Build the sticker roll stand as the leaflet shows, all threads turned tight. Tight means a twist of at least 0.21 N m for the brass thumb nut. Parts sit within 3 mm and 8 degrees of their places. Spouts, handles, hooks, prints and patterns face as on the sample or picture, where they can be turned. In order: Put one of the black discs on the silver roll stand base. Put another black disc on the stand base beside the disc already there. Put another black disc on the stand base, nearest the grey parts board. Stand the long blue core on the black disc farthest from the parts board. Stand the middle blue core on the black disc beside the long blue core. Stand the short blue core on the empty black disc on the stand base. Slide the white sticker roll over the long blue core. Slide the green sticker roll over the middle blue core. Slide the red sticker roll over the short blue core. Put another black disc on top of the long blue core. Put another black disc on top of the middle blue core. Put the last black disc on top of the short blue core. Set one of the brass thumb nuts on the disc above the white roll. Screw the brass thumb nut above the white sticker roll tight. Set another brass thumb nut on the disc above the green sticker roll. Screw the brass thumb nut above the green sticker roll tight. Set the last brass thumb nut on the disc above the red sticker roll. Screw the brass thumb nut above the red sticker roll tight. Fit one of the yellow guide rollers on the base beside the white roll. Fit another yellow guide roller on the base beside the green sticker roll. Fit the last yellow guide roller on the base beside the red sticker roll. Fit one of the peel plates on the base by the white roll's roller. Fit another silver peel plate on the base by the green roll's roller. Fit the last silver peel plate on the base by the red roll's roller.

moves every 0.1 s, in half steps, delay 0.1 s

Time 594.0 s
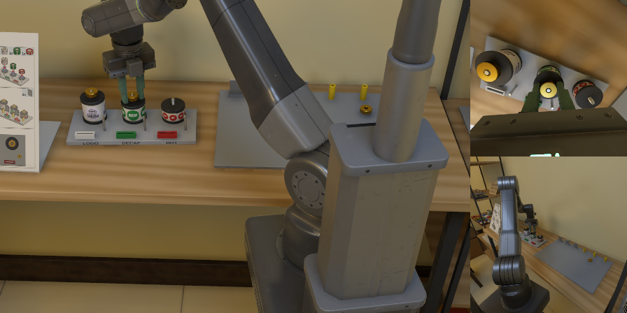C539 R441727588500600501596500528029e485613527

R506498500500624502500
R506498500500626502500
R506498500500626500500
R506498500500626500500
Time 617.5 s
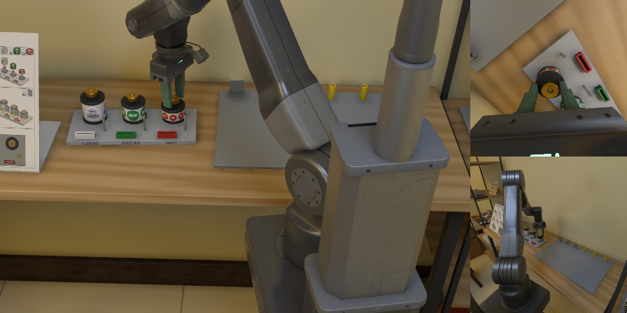C539 R466729589500600501450501414039e496606529

R502498498500450500500
R502498498500400500500
R502498500500378500500
R502498500500378500500
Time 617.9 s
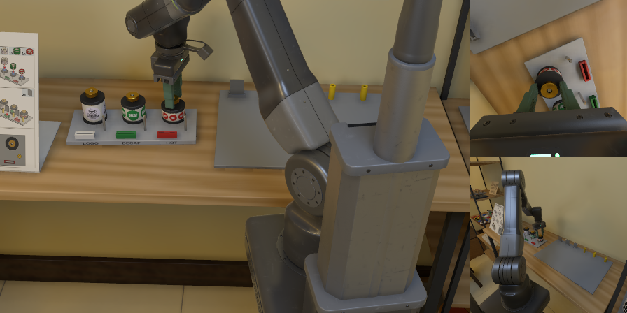C539 R465729589500600501494501400039e496606529

R502498498500378498500
R502498498500378498500
R502498498500378500500
R502498498500378500500
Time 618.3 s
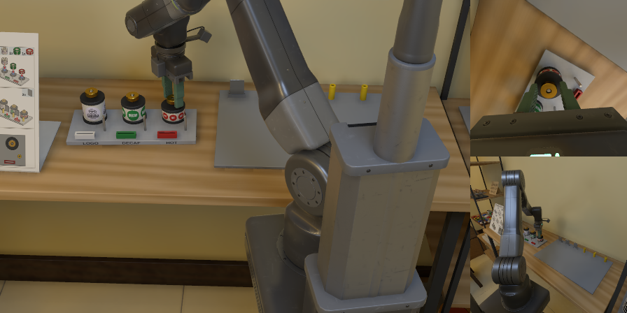C539 R465729589500600501574500433039e496606529

R502498498500378500500
R500498498500378500500
R502500500500378498500
R502500498500376498500
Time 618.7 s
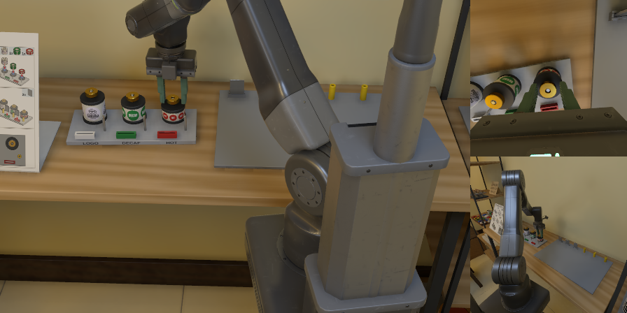C539 R465729589500600501599500516039e496606529

R502498498500376500500
R502496498500378500500
R502498498500378500500
R502498498500378500500
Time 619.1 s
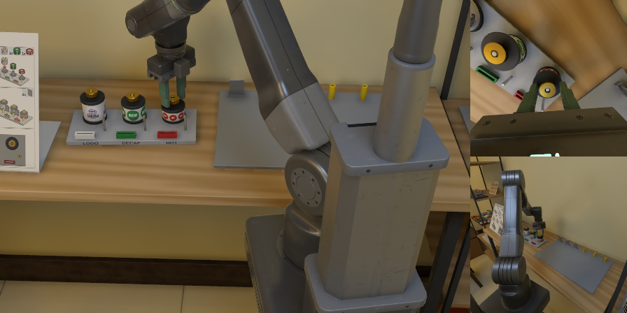C539 R465729589500600500549500587039e496606529

R502498498500378500500
R502498498502378500500
R502498498502378500500
R502498500500386498461
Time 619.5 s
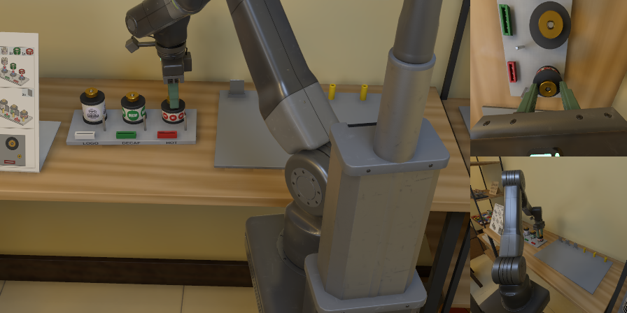C539 R465729589500600501463499593039e496606529

R502498500500428498500
R502500498500472500500
hold
R502498498
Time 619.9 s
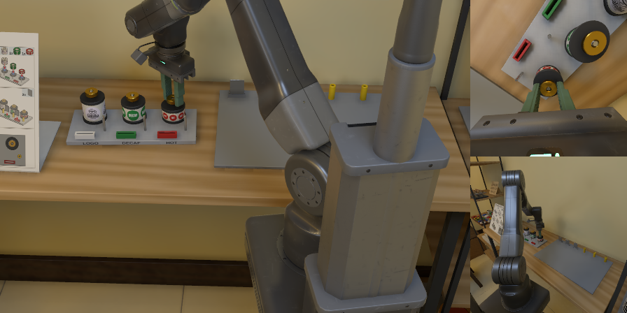C539 R465729590500600500427500568029e496607529

hold
R502498498500508500500
R502498498500550502500
R502498498500596502500
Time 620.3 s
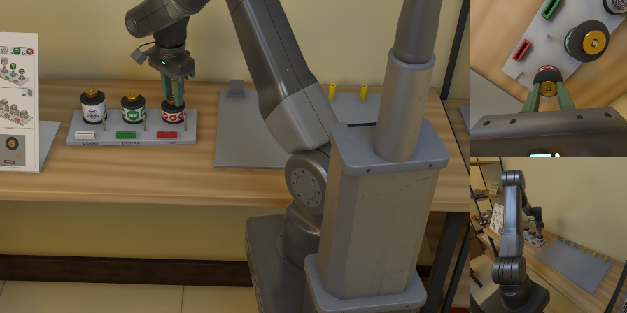C539 R466729589500600500437500578029e496606529

R502498498500618500500
R500498500502622500500
R500498500502622502500
R500498502502622502500
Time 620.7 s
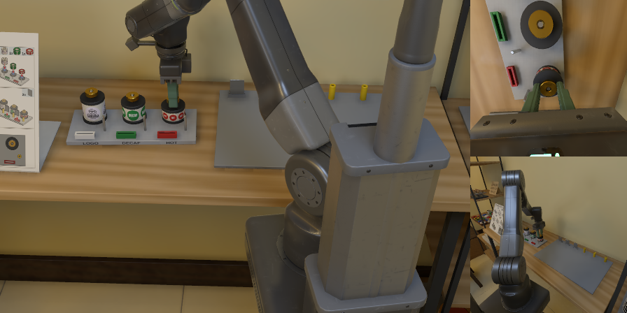C539 R466729589500600500520500598029e496606529

R500498502502622502500
R500498502502622502500
R502498504502622502500
R502498504502624500500
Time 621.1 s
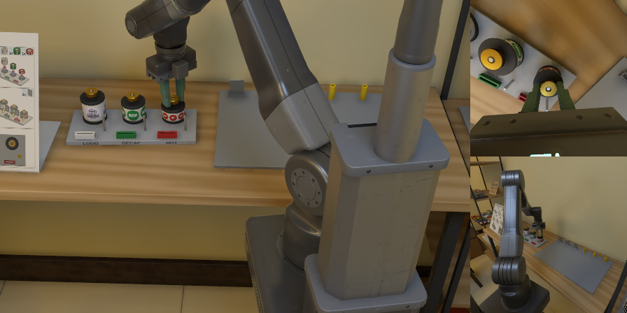C539 R465729589500600500589500546029e496606529

R502498504502624500500
R504498504502622502500
R504498504502622502500
R504498504502624500500
